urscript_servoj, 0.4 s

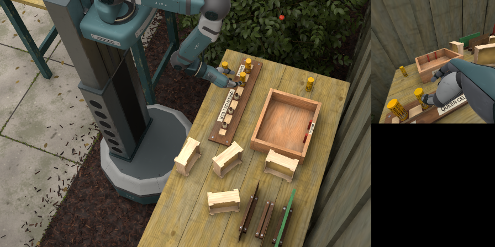R joints -8 86 123 -92 66, 456 96 112, 51 63 -59, 78 -62 0, 24, tips 16 20 124, 15 74 125, 6 43 74. Torso joints 940. Camera 800 -906 1662, -25 42 -87, 92 39 -8
servoj([-0.1469, 1.5009, 2.1532, -1.5972, 1.1579])
rq_move(191)
set_thumb([0.016, 0.020, 0.124])
set_index([0.015, 0.074, 0.125])
set_middle([0.006, 0.043, 0.074])
set_torso([0.940])

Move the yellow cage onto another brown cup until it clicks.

servoj([-0.1750, 1.5038, 2.1458, -1.5993, 1.1721])
set_thumb([0.016, 0.019, 0.124])
